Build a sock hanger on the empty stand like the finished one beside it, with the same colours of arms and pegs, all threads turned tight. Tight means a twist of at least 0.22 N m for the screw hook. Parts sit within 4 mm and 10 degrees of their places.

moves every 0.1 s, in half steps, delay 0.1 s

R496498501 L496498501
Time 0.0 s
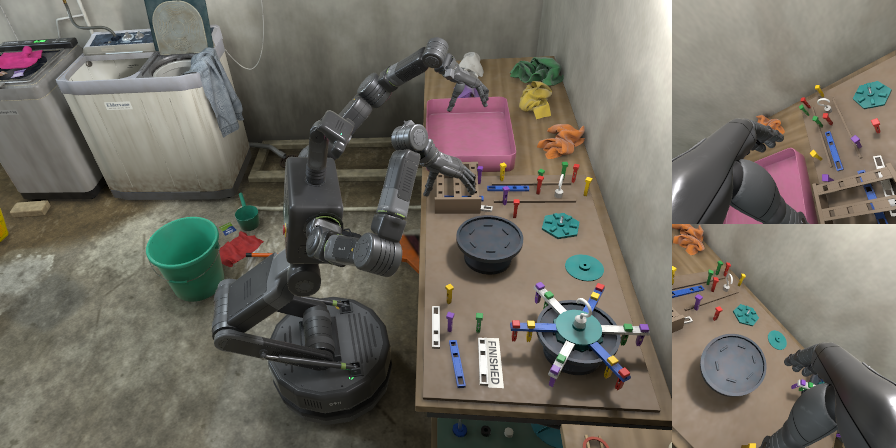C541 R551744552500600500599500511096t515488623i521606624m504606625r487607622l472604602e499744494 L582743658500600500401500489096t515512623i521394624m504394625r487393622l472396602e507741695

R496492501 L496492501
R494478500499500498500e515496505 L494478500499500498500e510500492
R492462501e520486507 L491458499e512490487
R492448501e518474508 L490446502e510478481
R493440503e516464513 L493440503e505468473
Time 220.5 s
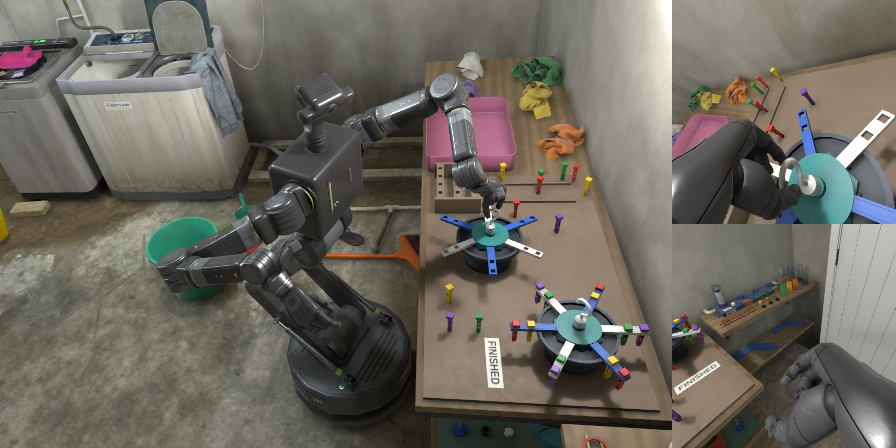C541 R469769468562576520531499405023t514520624i515574625m507543574r490541566l479540560e363761512 L587784570500600500410500456013t516472624i515433626m507456574r491459566l478461559e564714637

L500498500500610500500e508510602
L501498502498610501500t498501500
L501498502498610501500e503528599
L501498502498608501500t497501500i500502499
L501498502498604501500
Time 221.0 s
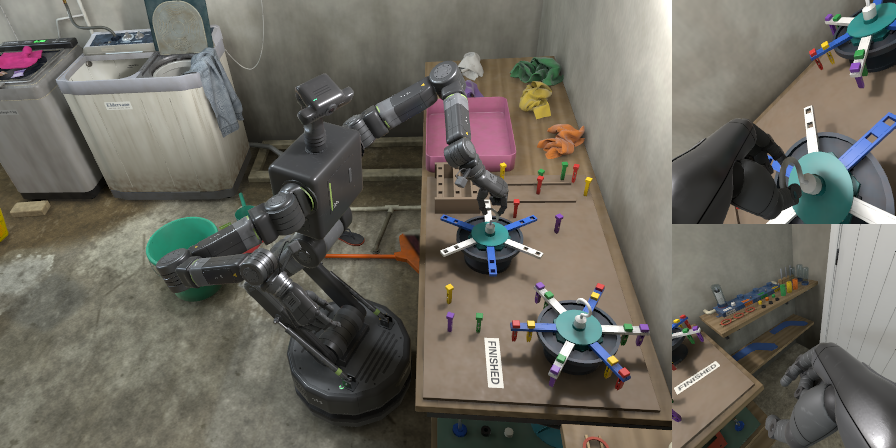C541 R469769468562576520531499405023t514520624i515574625m507543574r490541566l479540560e363762512 L587783570500600501412500548013t516472624i515433626m507456574r491459566l478461559e565719661

L503500501498596501500
L503500501498588501500t498501500
L504498500499586503500
L504498500501586502500t498501500e518572504
Re499500498 L504498500500590500500e523588487
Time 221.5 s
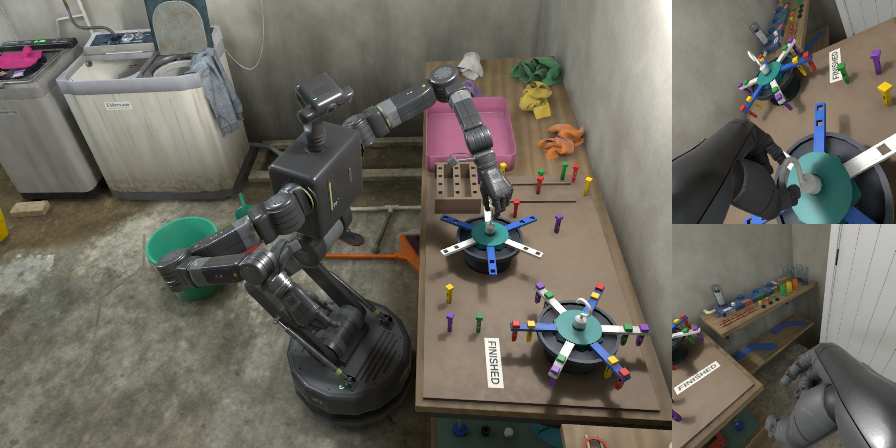C541 R468769468562576520531499405023t514520624i515574625m507543574r490541566l479540560e363761512 L587783570500600501473499596013t515473624i515434625m507456574r491459566l478461559e568732669

L503500503499594503500
L503500503499602503500i500501500
L503500501501608502500
L502500499500610500500
L502500499500582500500
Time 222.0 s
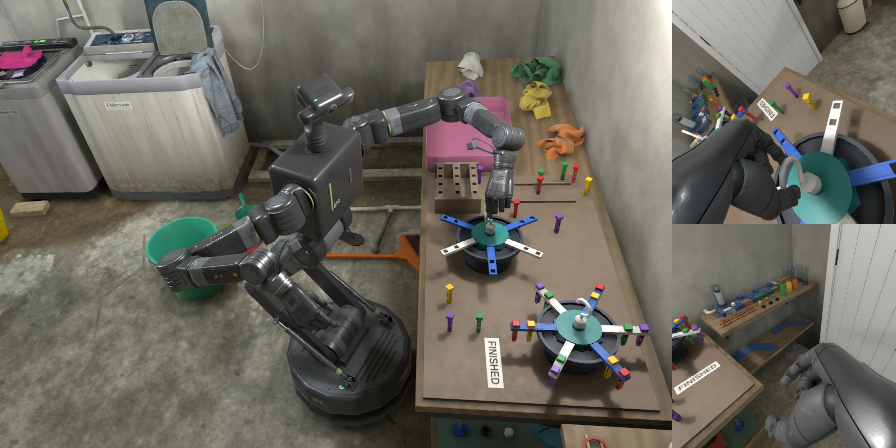C541 R469769468562576520531499405023t514520624i515574625m507543574r490541566l479540560e363762512 L587783570501600500555499584013t515473624i515434625m507456574r491459566l478461559e573745655

L500500500501540502500i500501500
Lt499500500
Li500499500
L503498501500500500500
L503498501
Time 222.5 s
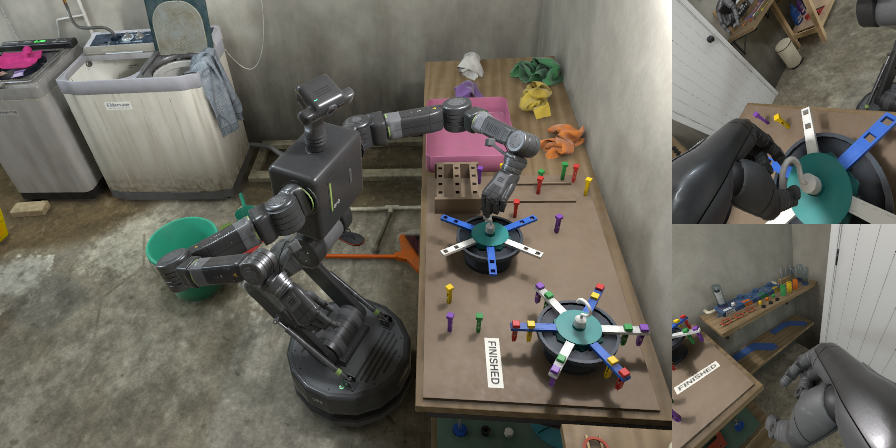C541 R469769468562576520531499405023t514520624i515574625m507543574r490541566l479540560e363762512 L587783570500600500575500566013t515473624i515434625m507456574r491459566l478461559e573746650

hold
L501492502500496500500
L501472502500480500500e497478516
L503456501500458500500
L503466501499424498500
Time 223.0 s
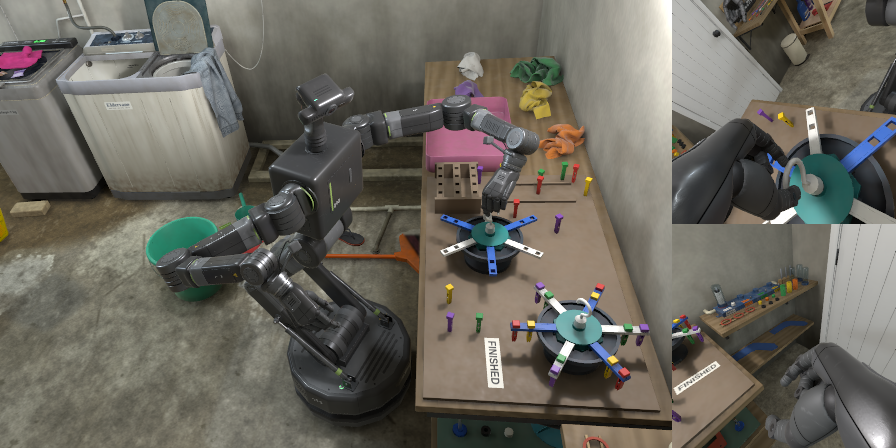C541 R469769468562576520531499405023t514520624i515574625m507543574r490541566l479540560e363761512 L587780570500600500569500572013t514473625i515433625m507456574r491459566l478461559e573745651

L501490502500400500500t501499500
Re499500498 L500498504500392500500e479464581
L501498502498396501500
L500498500498400501500e479448540
L500500500498404501500
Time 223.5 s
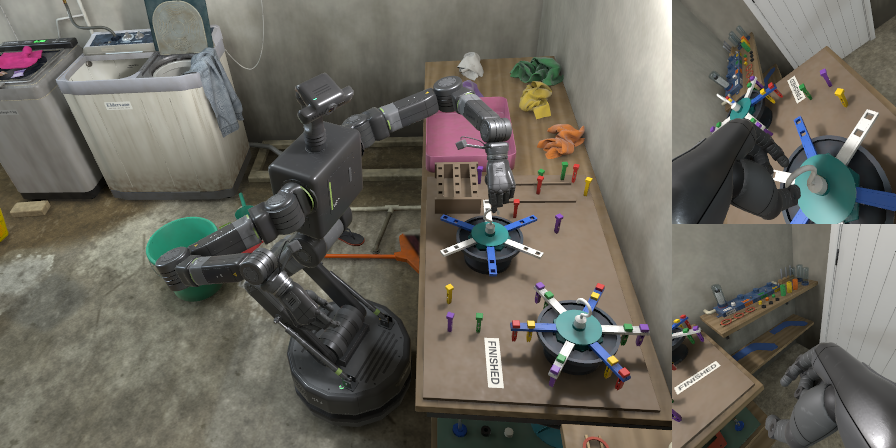C541 R469769469562576520531499405023t514520624i515574625m507543574r490541566l479540560e363761512 L587777570500600501485499599013t515472624i515433625m507456574r491459566l478461559e568734669

L500498500500408500500
L502498499500406500500
L504498499500404500500e493444460
L504500499500396500500
L502498499500388500500
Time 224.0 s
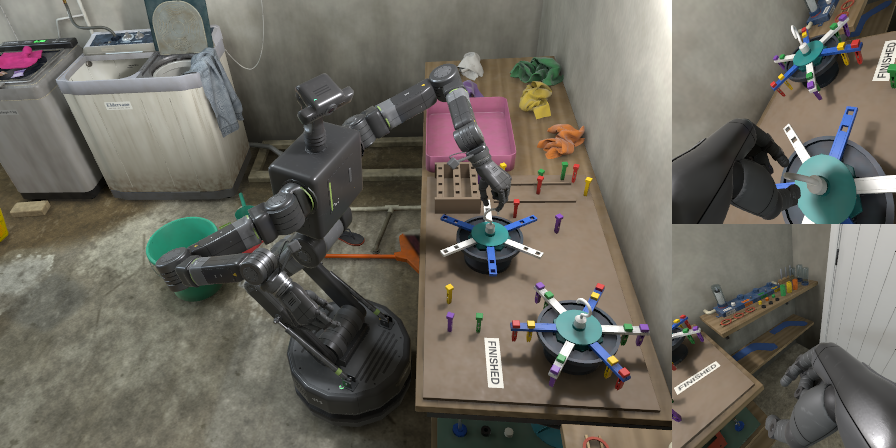C541 R469769468562576520531499405023t514520624i515574625m507543574r490541566l479540560e363761512 L587777570500600501423499564013t515472624i515433625m507456574r491459566l478461559e566725666

L502502499500382500500e497460401
L504498500499378498500
L504500500500380500500e489476386
L503502501501380502500
L501502502501380502500e481490392
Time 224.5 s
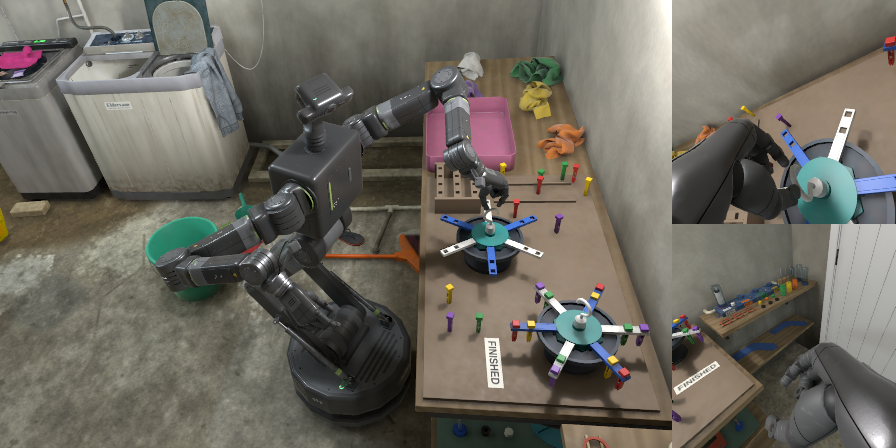C541 R468769468562576520531499405023t514520624i515574625m507543574r490541566l479540560e363761512 L587777570500600499409500459012t515472624i515433625m507456574r491459566l478461559e564715638

L501502502501382502500
L500514500500412500500
L501540502
L501542504500520500500
L501524504501570502500e507492542
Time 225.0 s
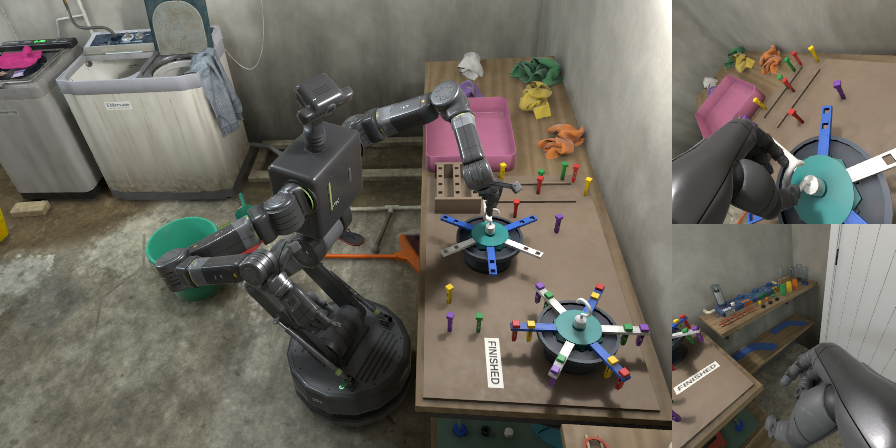C541 R469769468562576520531499405023t514520624i515574625m507543574r490541566l479540560e363761512 L587782570500600500447500415012t515472624i515433625m507456574r491459566l478461559e563718624

L501502502500600500500e506480566
L499496503500610500500
L498498501500612500500
L500498500500610500500t499500500i500501500e509508599
L501500502498610501500
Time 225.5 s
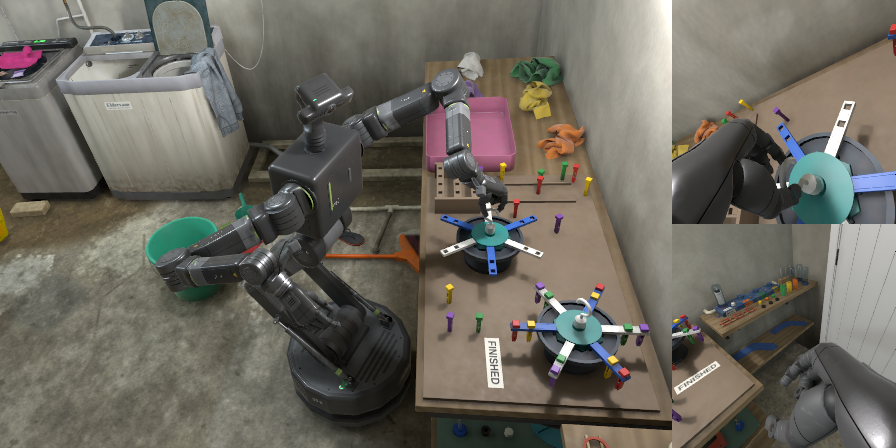C541 R469769468562576520531499405023t514520624i515574625m507543574r490541566l479540560e363761512 L587784570500600501400500494013t516472625i515433625m507456574r491459566l478461559e566717645

L501498502498612501500t498501500e503524604
L501500502500608500500i500502500
L501498502500604500500t497501500
L503498501498580501500
L504498500496542501500
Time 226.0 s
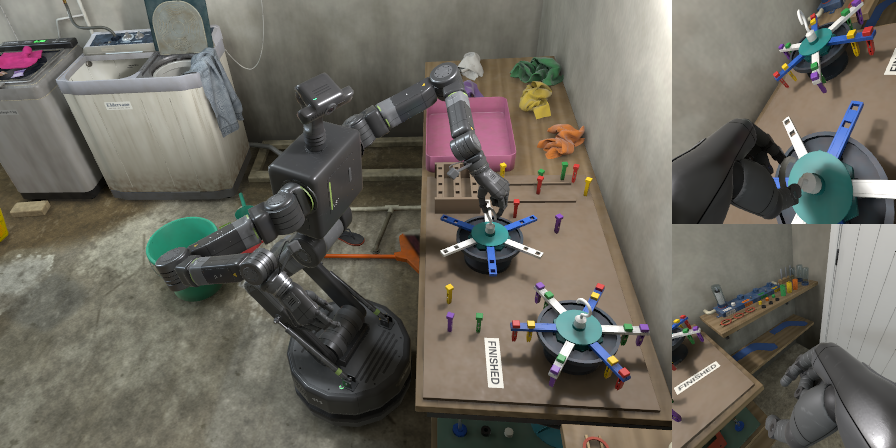C541 R469769468562576520531499405023t514520624i515574625m507543574r490541566l479540560e363761512 L587784570501600501428500569013t516472625i515432626m507456574r491459566l478461559e566723663

L503500501498514501500i501503500
Lt497501499
Li501503499
Lt496501499
L503498503501504502500i500503499
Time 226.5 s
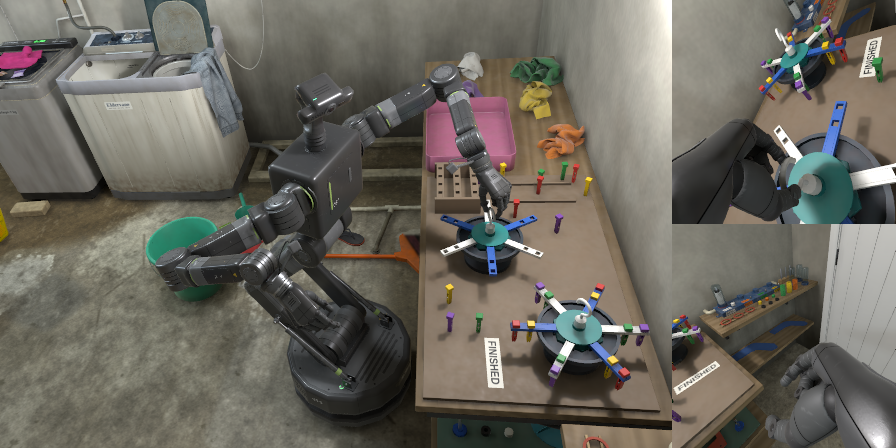C541 R469769468562576520531499405023t514520624i515574625m507543574r490541566l479540560e363761512 L587784570501600500436500577013t516473624i515433626m507456574r491459566l478461559e566725667

L501498504501532502500t496501500e498504511
L501498502501562502500
L501500504500580500500i501503500
L503500501500584500500e516562503
Re499500498 L503498501498586501500t496500500i501504499e522584490
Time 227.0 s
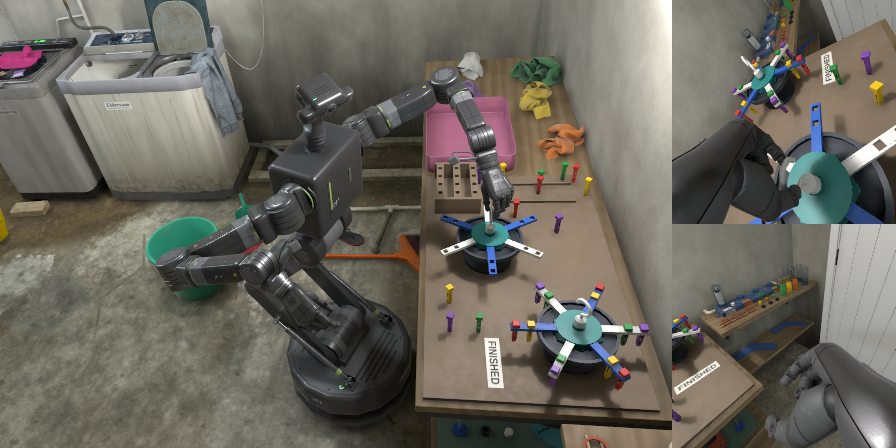C541 R468769468562576520531499405023t514520624i515574625m507543574r490541566l479540560e363761512 L587784570501600501479499598014t517473624i515433626m507456574r491459566l478461559e568732669

L503500503501594502500t495500500e523586470
L501500504501602502500t493499500
L501500502498576501500i501505499
L500500500498538501500t490500500
Lt488500500i501506499
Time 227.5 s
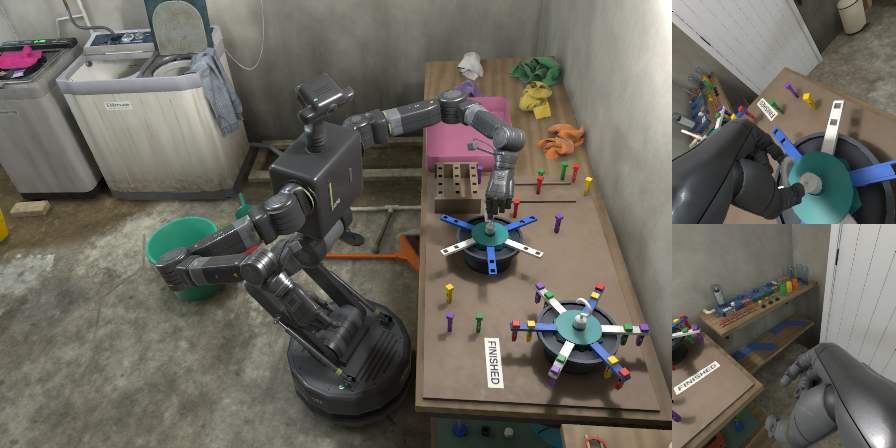C541 R469769468562576520531499405023t514520624i515574625m507543574r490541566l479540560e363761512 L587784570500600500541500591014t521473625i514432626m507456574r491459566l478461559e572745661

Lt486500500i501507499
L499500503t485499499i502507499
L499500503500508500500t484499498i502508498
L499500503500522500500t484499498
L501500502500530500500t484499498i502508498
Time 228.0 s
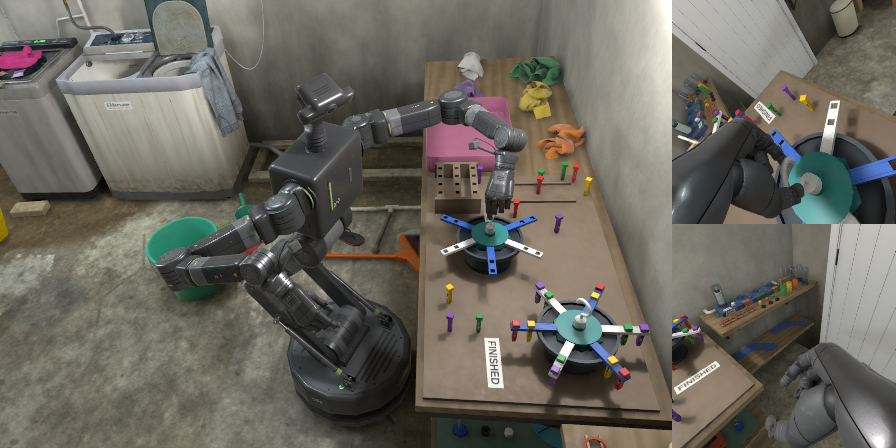C541 R469769468562576520531499405023t514520624i515574625m507543574r490541566l479540560e363761512 L587784570500600500543500590014t519473625i514432626m507456574r491459566l478461559e572745661

L501500502500524500500t483499498
Lt483498498i502508498
Lt482498497i502509498
hold
L501498502498502501500t481498497
L501498504500484500500t480497497
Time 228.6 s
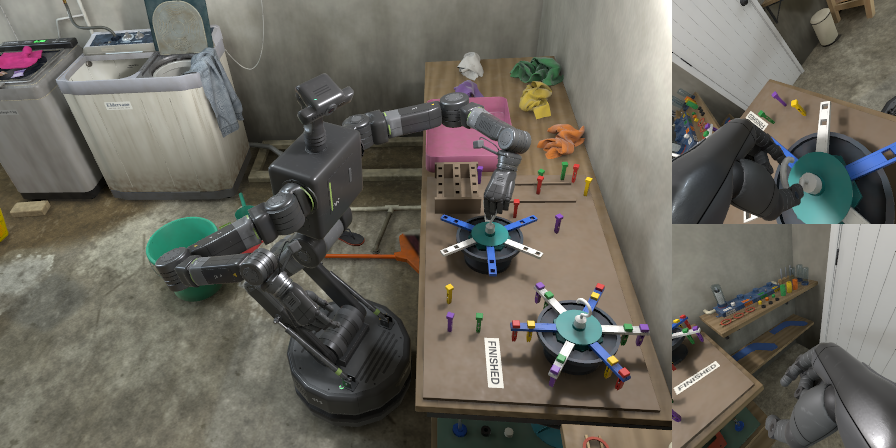C541 R469769468562576520531499405023t514520624i515574625m507543574r490541566l479540560e363761512 L587784570500600500553500585014t518474624i515432625m507456574r491459566l478461559e572746658

L501498504500460500500i503510498e492488537
L503498503500442500500t480497497
L505496502498438501500
L505478502498448501500
L507454502499462498500t490497498i501507498
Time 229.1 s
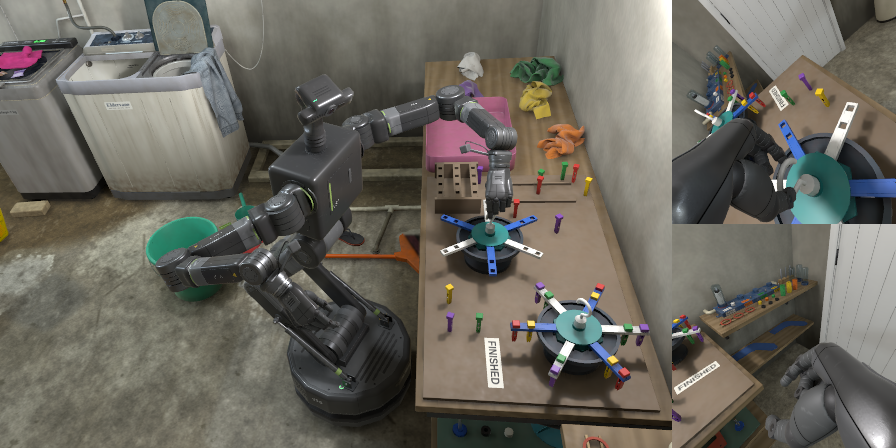C541 R468769468562576520531499405023t514520624i515574625m507543574r490541566l479540560e363761512 L586784570500600501516500599012t508472623i516435625m507456574r491459566l478461559e571743665

L506438500499478498500t491497498
L502442499500490500500t505499501i500504499e495466498
L501464502t512501502i498495501
Lt514502502i498493502
Lt510501501i498493501
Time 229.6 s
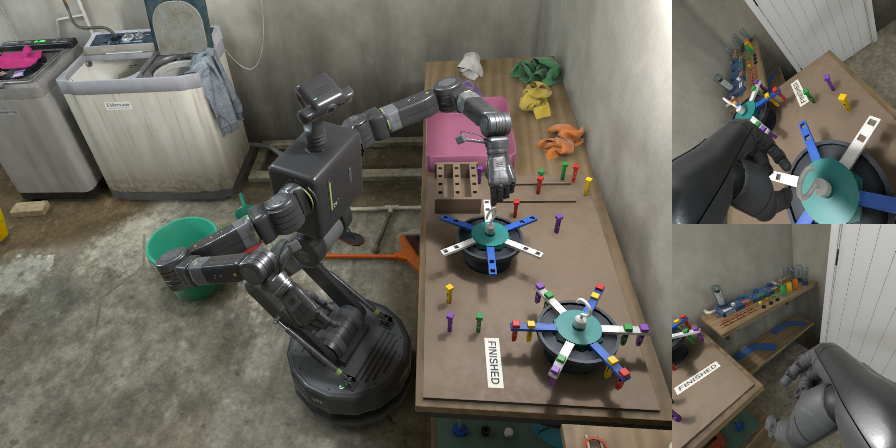C541 R468769468562576520531499405023t514520624i515574625m507543574r490541566l479540560e363761512 L587772570500600500502500600009t507472624i516439624m507456574r491459566l478461559e569736667

Li499496501
hold
L495496491500498500500t501503500i500496500
L477490472500492500500i500497500
L457486448500484500500
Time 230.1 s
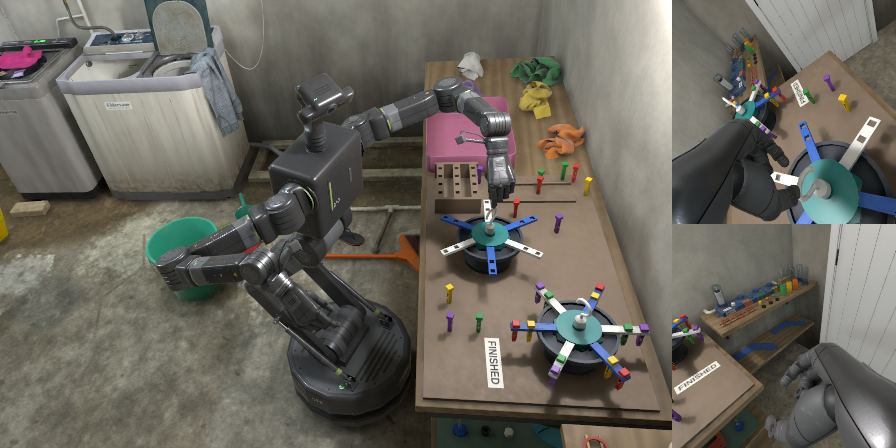C541 R469769468562576520531499405023t514520624i515574625m507543574r490541566l479540560e363761512 L586772569500600500501500600014t515474624i515432625m507456574r491459566l478461559e569736667

L441490428500476500500
L434504420500472500500
L434524422500472500500e501470435
L438546427500474500500e501478434
L445564433498478501500e501492429
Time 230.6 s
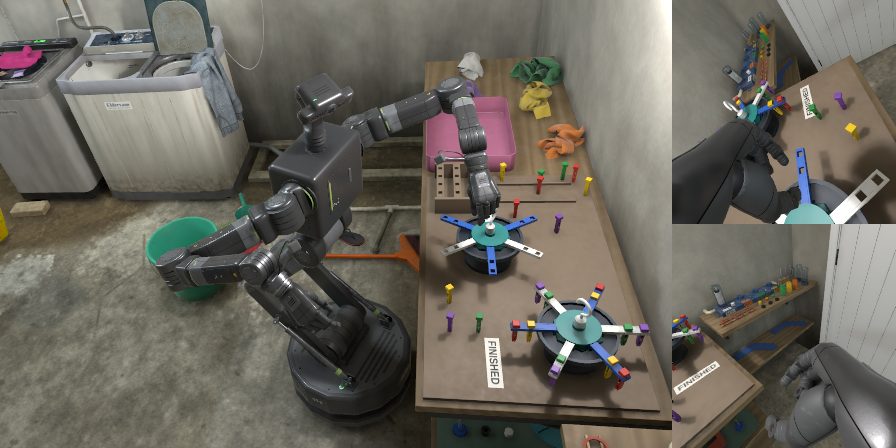C541 R468769468562576520531499405023t514520624i515574625m507543574r490541566l479540560e363761512 L571774551500600501480499598016t515475624i515431625m507456574r491459566l478461559e570730654

L447574439498478501500
L448578441498478501500
L450578440500478500500
L450578440500480500500
L453574443498480501500
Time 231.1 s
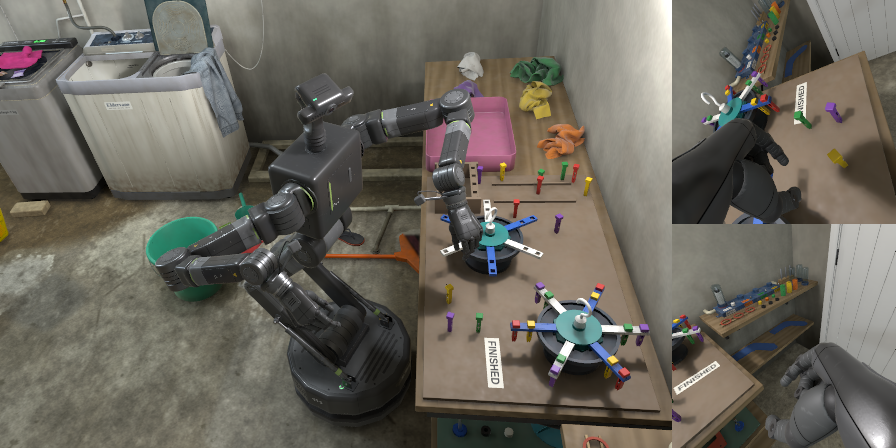C541 R469769468562576520531499405023t514520624i515574625m507543574r490541566l479540560e363761512 L556794533500600501461499592017t515475624i515431625m507456574r491459566l478461559e570733630

L461564453498484501500
L472550466498488501500e488524445
Re502508499 L485536482499492498500e491514465
L493522494e495510481
L498510501e497504493
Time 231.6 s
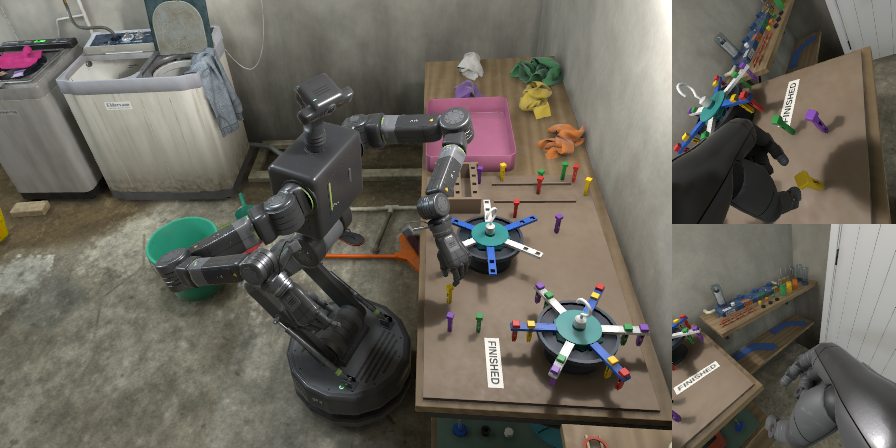C541 R469769468562576520531499405023t514520624i515574625m507543574r490541566l479540560e363761512 L550806525500600500452500588017t515475624i515431625m507456574r491459566l478461559e568738619

hold
hold
hold
L503516501499500503500
L503532501499502503500
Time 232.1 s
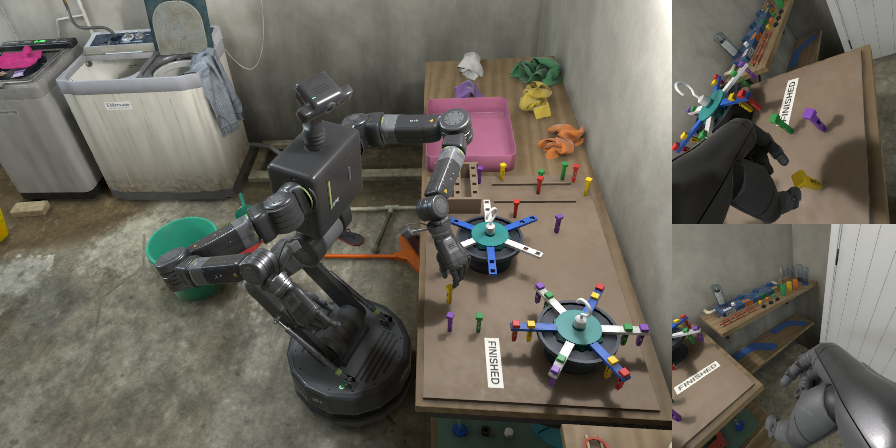C541 R469769468562576520531499405023t514520624i515574625m507543574r490541566l479540560e363761512 L549807525500600500452500588017t515475624i515431625m507456574r491459566l478461559e567738618

L503536503
L503524501
L503514501
L501508502
hold
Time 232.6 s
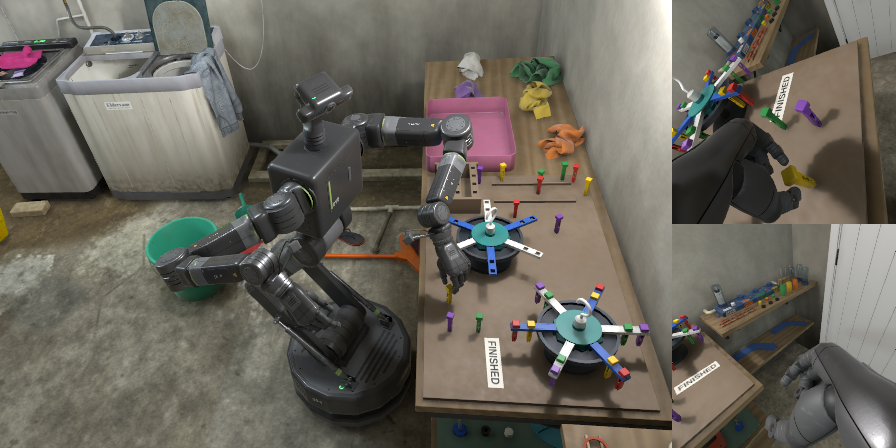C541 R469769468562576520531499405023t514520624i515574625m507543574r490541566l479540560e363761512 L550814525499600500453500588017t515475624i515431625m507456574r491459566l478461559e568743618

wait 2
Lt500495500i500505500
hold
Li500505500
Lt500496500i500506500
Li500505500
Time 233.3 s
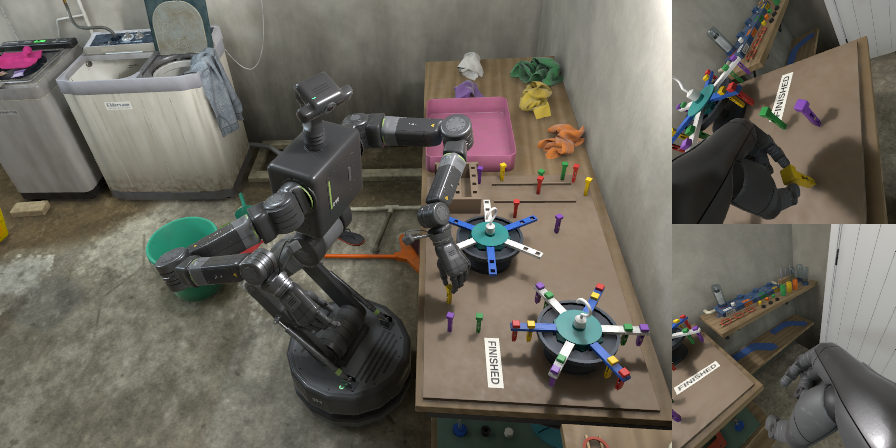C541 R469769468562576520531499405023t514520624i515574625m507543574r490541566l479540560e363761512 L549814525499600500453500588010t515471624i515435626m507456574r491459566l478461559e568743618

Lt500497500i501506500
Lt500498500i500504499r500500499
Lt501494498i501507497m500500498r499500498l501499499
Lt501489497i502510496m500500497r499500497l501500497
Lt501488496m500500497r500500497
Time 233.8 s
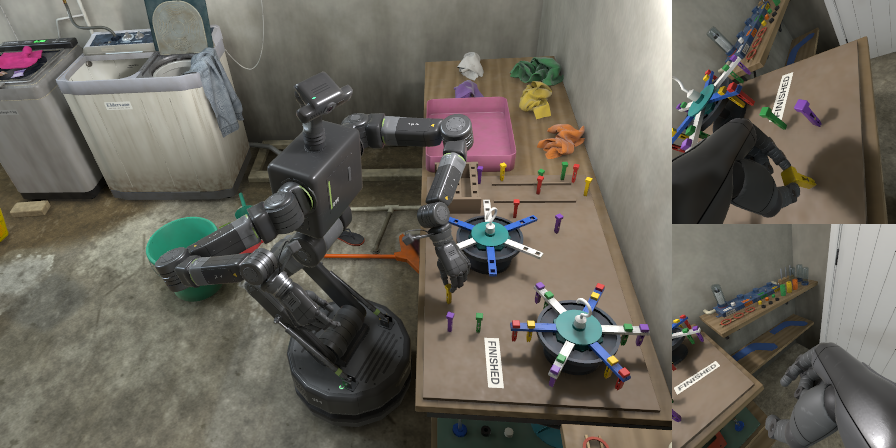C541 R469769468562576520531499405023t514520624i515574625m507543574r490541566l479540560e363761512 L549814525499600500453500588007t515470625i515440626m507456574r490459566l479461559e568743618

L508482504500504500500t501488497i502510497m500500497r500500497l501500497
L519450510500510500500m500500497r500500497
L536420516498518501500i501511497m500500497r500500497l501499498e507450540
L550404524498526501500m500500497r500500497l500500498
L559400527500530500500
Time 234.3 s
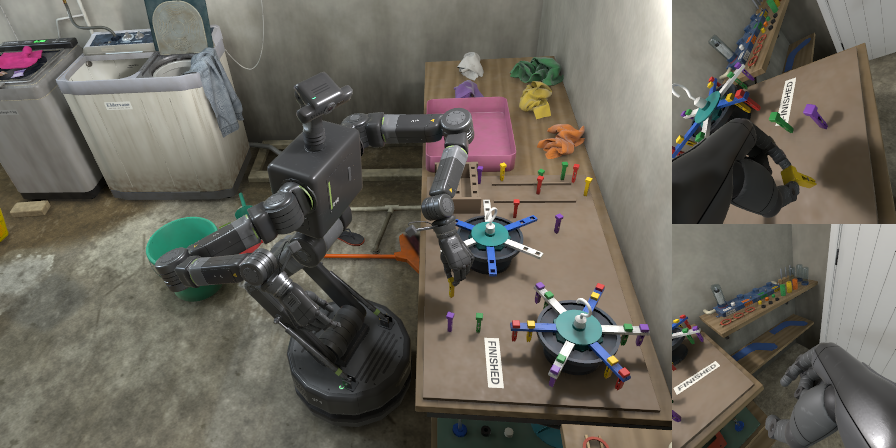C541 R469769468562576520531499405023t514520624i515574625m507543574r490541566l479540560e363761512 L554803527500600500461500592006t515469624i516439626m507456568r490460561l479460555e569735626

L562398528500532500500m500500497r500499497l500500498
L571410531500536500500
L584436537500544500500
L590468541500548500500m500499497r500499498l500499499
L586496541500546500500
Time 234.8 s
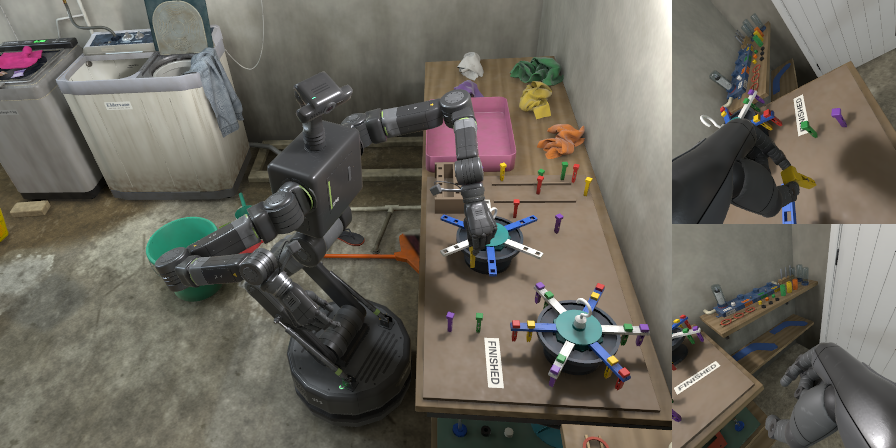C541 R468769468562576520531499405023t514520624i515574625m507543574r490541566l479540560e363761512 L572782535500600500491500600006t515469624i515440626m507456565r490459558l479460552e571735639

L565512531499536498500
L539520518499522498500r499499499l500499499
L513518506
L503510501
hold
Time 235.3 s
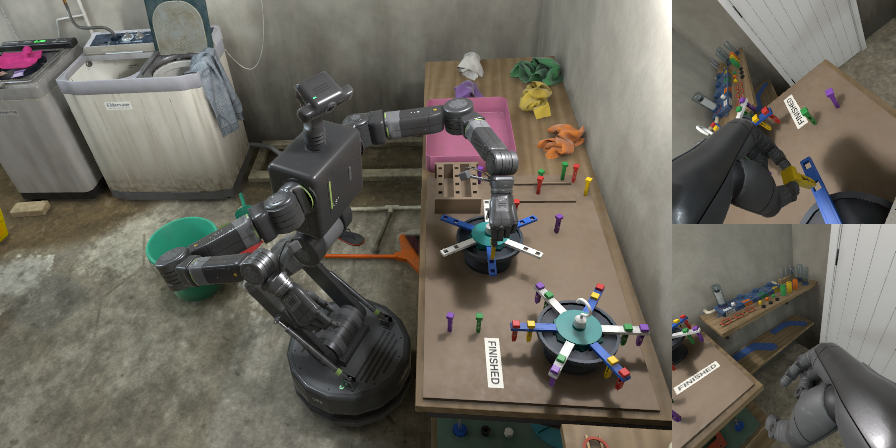C541 R469769468562576520531499405023t514520624i515574625m507543574r490541566l479540560e363761512 L583785540500600499513501599006t515469624i515440626m507455563r490458556l478459551e572742640

hold
hold
L501500502
L501502502502498499500
L501506502
L500508500
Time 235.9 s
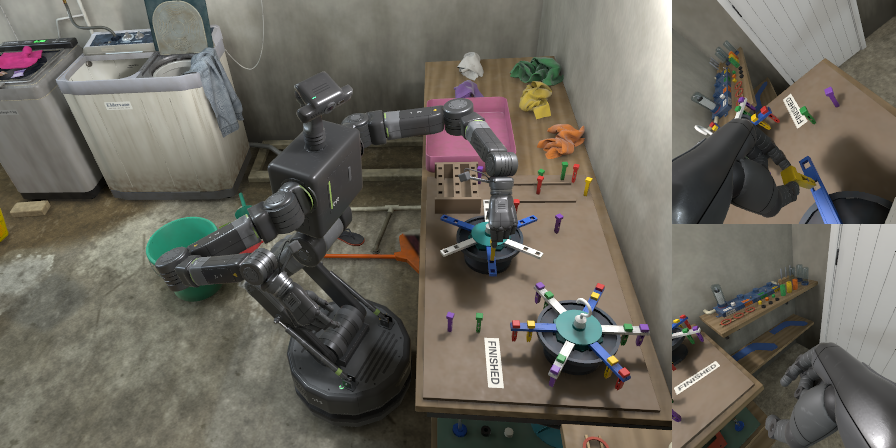C541 R469769468562576520531499405023t514520624i515574625m507543574r490541566l479540560e363761512 L583786540500600500512500599006t515469624i515440626m507455563r490458556l478459551e572742640

L500510500e499496498
L503512501
L503522503
L501536502
L501548502
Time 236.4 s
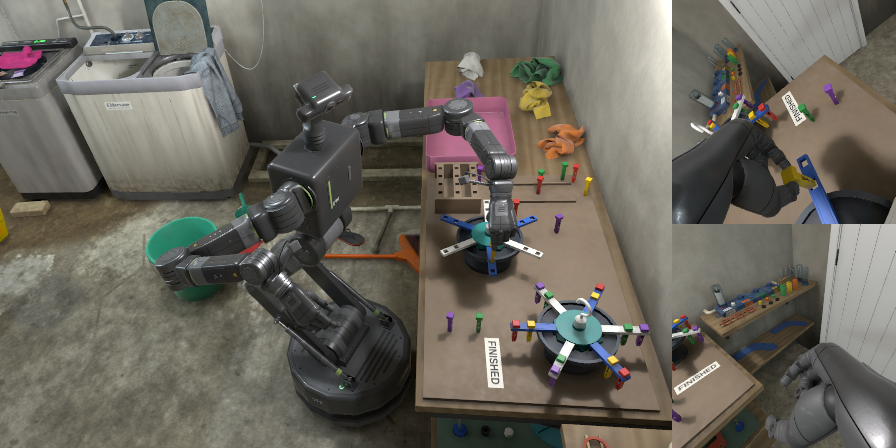C541 R469769468562576520531499405023t514520624i515574625m507543574r490541566l479540560e363760512 L583790540501600500512500599006t515469624i515440626m507455563r490458556l478459551e572743640

L501556502
L501552502
L501542502
L501526502
L501516502
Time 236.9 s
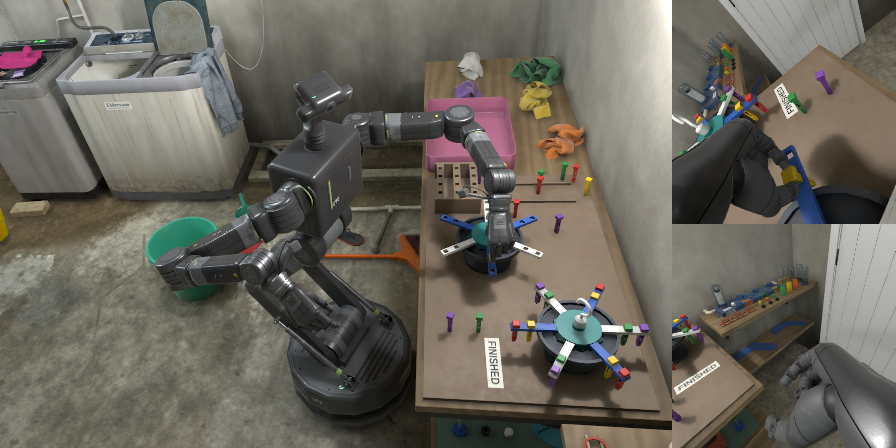C541 R469769468562576520531499405023t514520624i515574625m507543574r490541566l479540560e363760512 L583801540500600500512500599006t515469624i515440626m507455563r490458556l478459551e573748640

hold
hold
Lt501491498i501508498
Lt500497499i500503499
Lt500501500i500499500
Lt500501500i500498500
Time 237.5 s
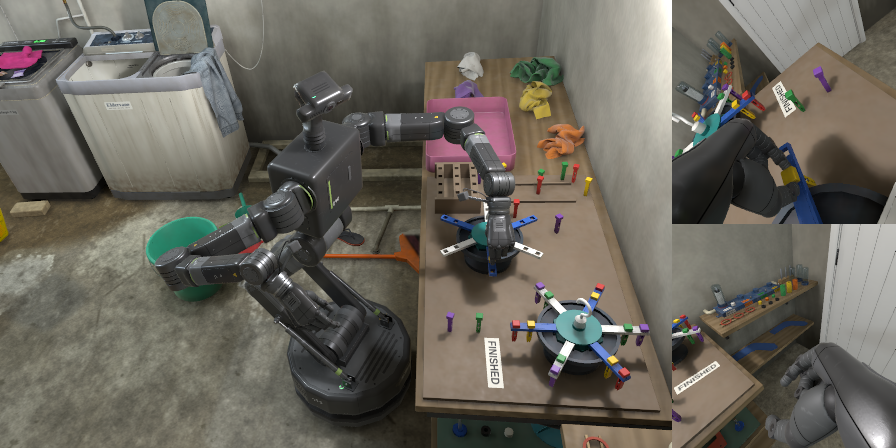C541 R469769468562576520531499405023t514520624i515574625m507543574r490541566l479540560e363760512 L583803540501600500512500599007t515470624i515440626m507455563r490458556l478459551e573750640

Lt500501500i500498500
Lt500502500i499497500
Lt500505500i499492500m500500502r500501501l500501501
Lt500506500i499490500r500503503l501503503
Lt500504500i499490500m500501507r500502506l500501504
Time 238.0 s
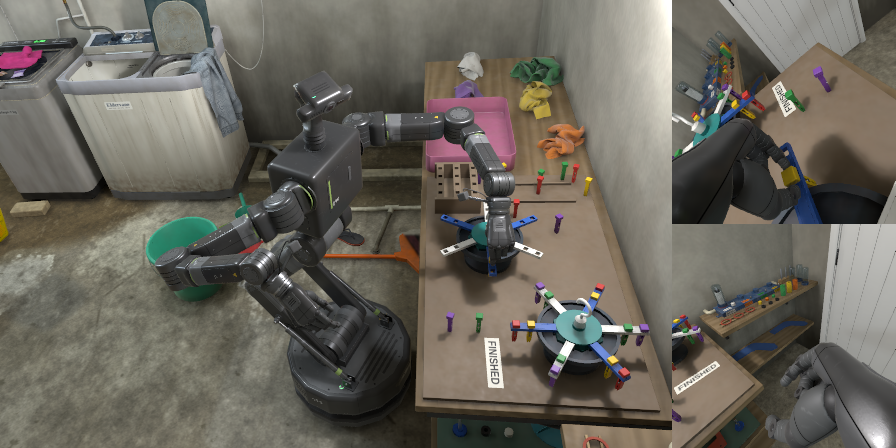C541 R469769468562576520531499405023t514520624i515574625m507543574r490541566l479540560e363760512 L583803540501600500512500599014t515474625i515435625m507455564r490458556l478459551e573750640

Li500493500m500501504l501501503
L503498501m499501508l500499504
Lr500500502
L501492502t500498500m500500505r500500504l501500504
L501472502t501494499i501505499m500500501e500480500
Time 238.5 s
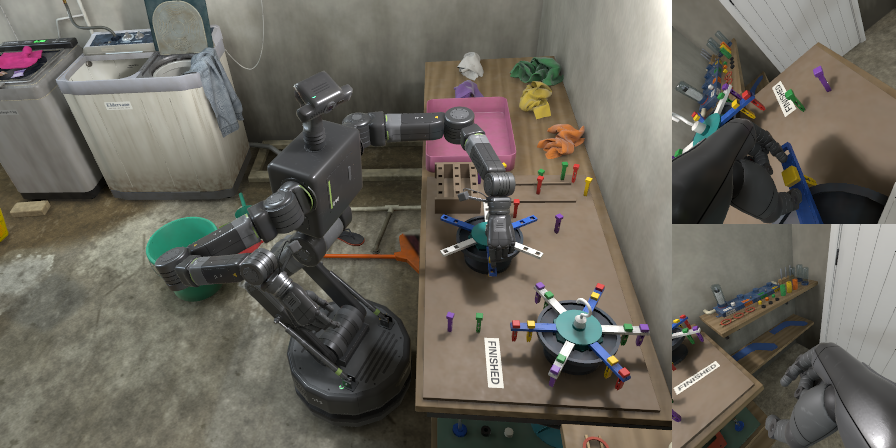C541 R469769468562576520531499405023t514520624i515574625m507543574r490541566l479540560e363760512 L583803540500600500512500599020t515476624i515426625m506457573r490460563l478460558e573749640

L499452496t501489498i501510499m500500497r500499499l501500499
L487452466500504500500t500501500i500504500m500500501r500500501l500500501
L474468431500506500500t500501500m500500501
L466488408500508500500t499506501r500500502
L464500403500508500500m500500501r500500501e477502404
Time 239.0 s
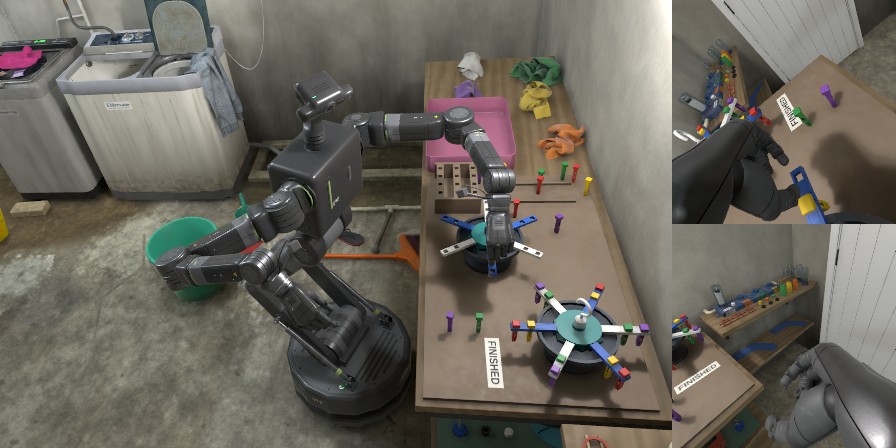C541 R468769468562576520531499405023t514520624i515574625m507543574r490541566l479540560e363760512 L579795531501600500514500599014t515473624i515431625m506457573r490460565l478461559e572745633

L464512403500508500500e469506401
L464522404500508500500t500501500e461514397
L464532409498508501500e456524399
L466538415498508501500
L473536429
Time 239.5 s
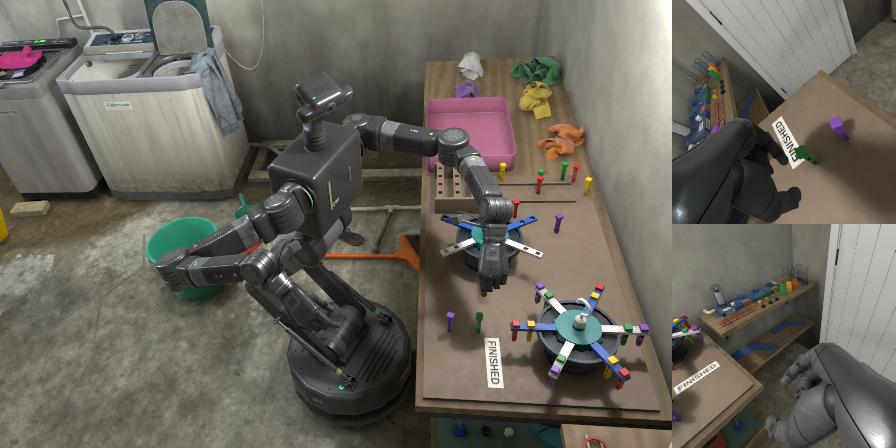C541 R469769468562576520531499405023t514520624i515574625m507543574r490541566l479540560e363761512 L570800507500600501522500598016t515475624i515431625m506457574r490460566l478461560e564748608

L480532446499504498500
L489526470
L495518487
L499510498498500501500
hold
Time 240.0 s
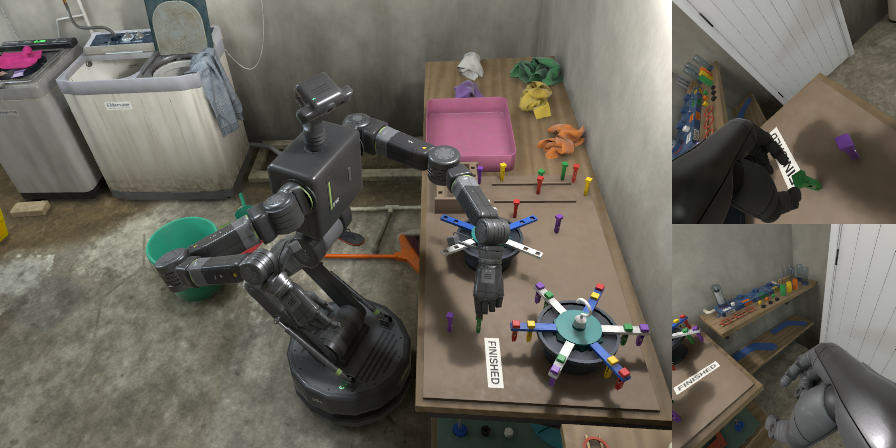C541 R469769468562576520531499405023t514520624i515574625m507543574r490541566l479540560e363761512 L566807497500600500524500597017t515475624i515431625m506457574r490460566l478461560e554755594

hold
hold
L501514504500498500500
L501528504500496500500
L501532504
L501522502
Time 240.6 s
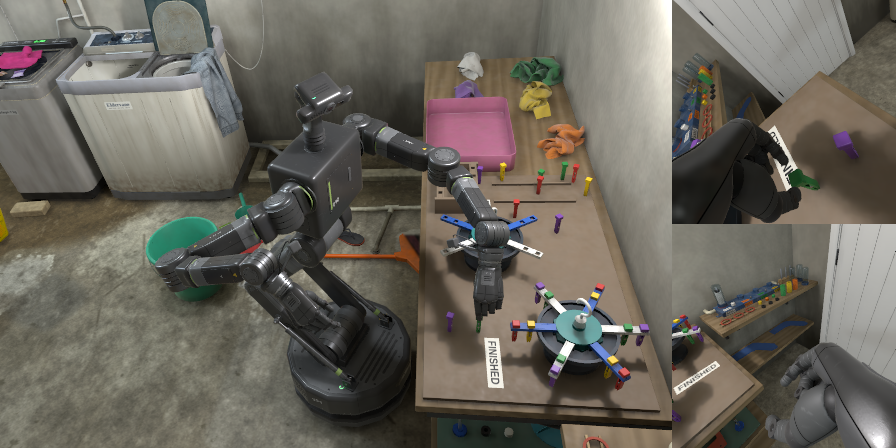C541 R469769468562576520531499405023t514520624i515574625m507543574r490541566l479540560e363761512 L566811497500600500523500597017t515475624i515431625m506457574r490460566l478461560e554757594

L501512502
L501506502
L501502502
hold
hold
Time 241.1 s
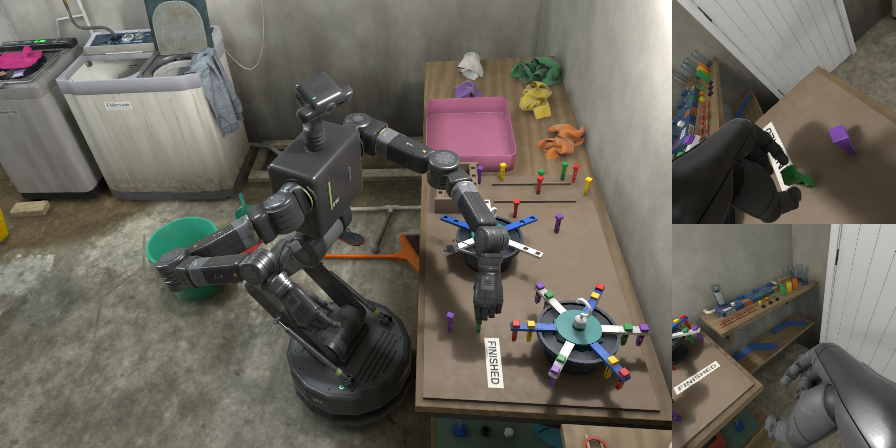C541 R469769468562576520531499405023t514520624i515574625m507543574r490541566l479540560e363761512 L566814497500600500523500597017t515475624i515431625m506457574r490460566l478461560e554758594

Lt501498500i500501500
Lt500495500i500504500
hold
Lt500496500i500504500
Lt500496500i500504500
Li500504500
Lt500497500i500504500
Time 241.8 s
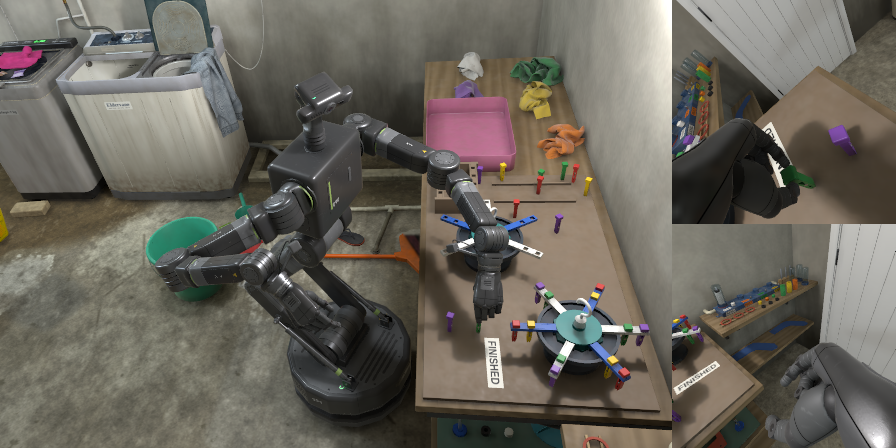C541 R469769468562576520531499405023t514520624i515574625m507543574r490541566l479540560e363761512 L566814497500600500523500597009t515470624i515435625m506457574r490460566l478461560e554758594

Lt500501500i499500500
Lt500496499i500504499r500500499l500500499
Lt501492498i501508498m500500497r500500497l500500497
L500494504499498498500t501489497i502511497l501500497
L499474520499494498500m500500497r500500497
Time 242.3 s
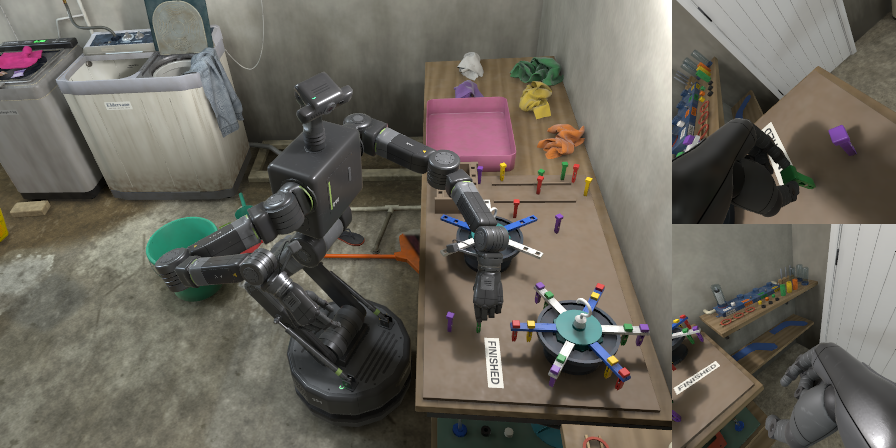C541 R469769468562576520531499405023t514520624i515574625m507543574r490541566l479540560e363761512 L566814497500600500523500597006t515468624i515438625m506457574r490460565l478461559e554758594

L498450539500488500500t501488497i502510497m500500497r500500497l501499498e541454553
L496436568500482500500m500500497l501499498e556434581
L491436589500476500500t501489497m500500497r500500497l500500498e556424603
L490438600498474501500i501511497m500500497r500500497l500500498e547426602
L488438599499472503500e532422601
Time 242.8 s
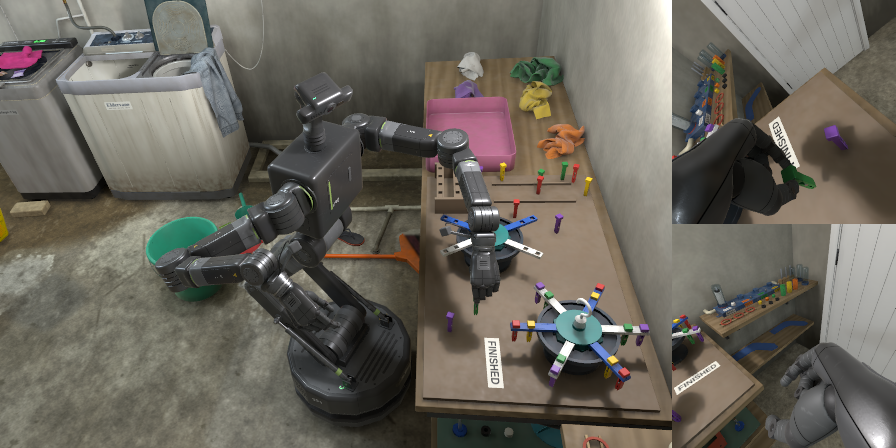C541 R469769468562576520531499405023t514520624i515574625m507543574r490541566l479540560e363761512 L565803508501600500511500599005t515467624i516438625m507457569r490460561l479460555e565747610

L487440597501472502500m500500497r500499497l500499498e520428593
L489438596501472502500e510434590
L490436598503472501500
L490442600503472501500m500499498r500499499l500499498
L490454604500472500500
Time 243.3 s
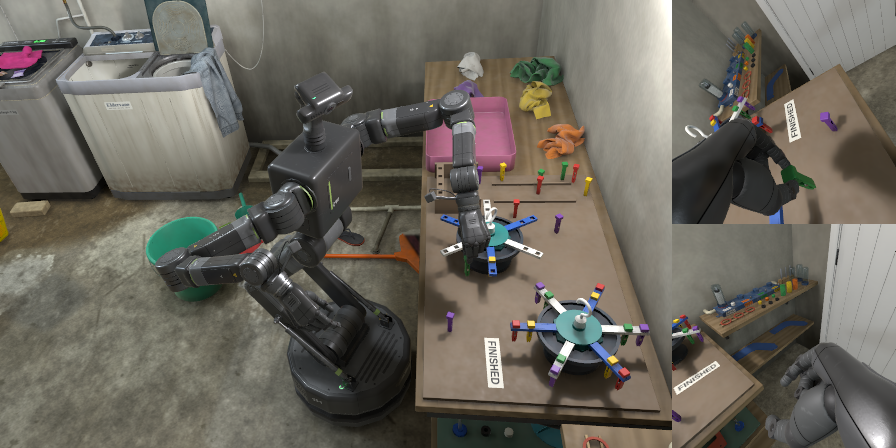C541 R468769468562576520531499405023t514520624i515574625m507543574r490541566l479540560e363761512 L562788533501600499486501599005t515467624i515438625m507457565r490459557l478459552e570729635

L491474606500470500500
L493494595500474500500m500499499r499498499e489478579
L494506575503478501500e492488563
L498516546503486501500
L500520522
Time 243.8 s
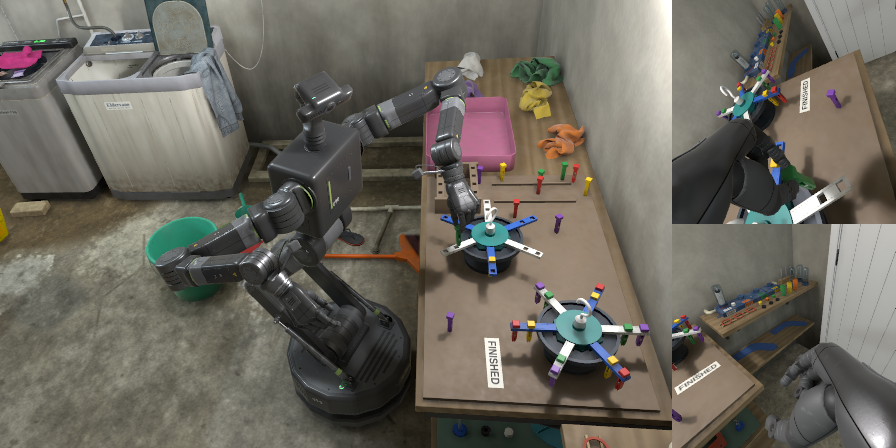C541 R468769469562576520532499405023t514520624i515574625m507543574r490541566l479540560e363761512 L560782556501600498464502593006t515467624i515438625m507455563r490457556l478458551e568722656

L502516506
hold
hold
hold
L504500500498498501500
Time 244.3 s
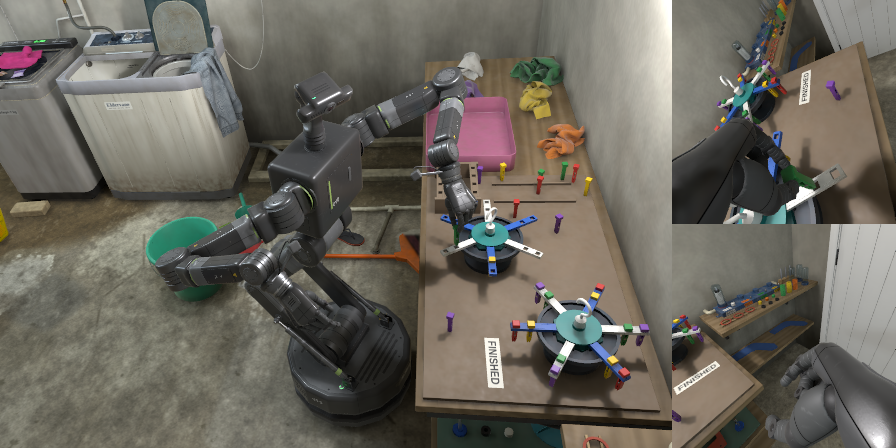C541 R468769468562576520531499405023t514520624i515574625m507543574r490541566l479540560e363761512 L559785559501600500461501592006t515467624i515438625m507455563r489457556l478458551e568724658

L505502502
L505508502498498501500
L503510501
L503512501
L503512501
